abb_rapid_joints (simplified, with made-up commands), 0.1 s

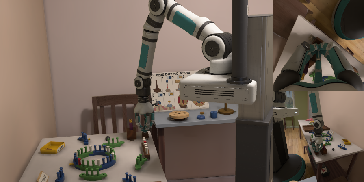R joints 15 52 113 0 15 -120, 491 -118 736, 0 0 -100, -26 97 0, 4, tips 0 -11 145, 10 -3 145, 6 8 145, -6 8 145, -10 -4 145. Torso joints 714. Base. Camera -321 1466 1339, 46 -86 -22, -88 -46 -5
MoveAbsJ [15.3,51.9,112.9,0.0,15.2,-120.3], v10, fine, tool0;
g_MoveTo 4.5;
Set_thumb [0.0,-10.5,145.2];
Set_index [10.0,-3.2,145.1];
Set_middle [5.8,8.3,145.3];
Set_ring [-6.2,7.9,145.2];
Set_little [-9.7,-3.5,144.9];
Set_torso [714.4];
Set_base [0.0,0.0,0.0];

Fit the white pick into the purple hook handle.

MoveAbsJ [15.3,49.1,114.1,0.0,16.7,-120.2], v150, fine, tool0;
g_MoveTo 0.0;
Set_thumb [0.0,-0.6,139.3];
Set_index [-4.4,1.5,135.6];
Set_middle [-2.0,-2.8,137.0];
Set_ring [2.4,-3.3,136.5];
Set_little [3.8,1.0,135.9];
Set_base [-0.1,0.1,0.0];
